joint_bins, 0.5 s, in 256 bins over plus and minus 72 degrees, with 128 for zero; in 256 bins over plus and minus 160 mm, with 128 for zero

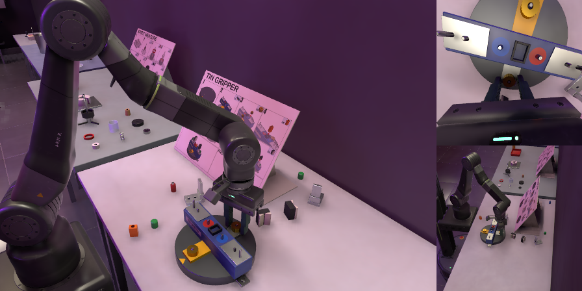R joints 27 32 90 0 57 136, 446 -272 47, 1 0 -100, -28 96 0, 33. Torso joints 385. Base. Camera 59 -695 613, 53 68 -51, 79 -61 0

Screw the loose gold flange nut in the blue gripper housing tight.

128 128 128 128 129 21 77 128 128 128 128
